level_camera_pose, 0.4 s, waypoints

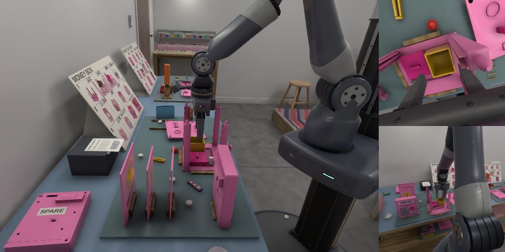R 46 344 684, 0 100 0, -4 0 100, 59. Base. Camera 443, 2 44 90, 100 -4 0
R511586421500600500496500600059 B500500500

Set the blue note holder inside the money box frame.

R510563424
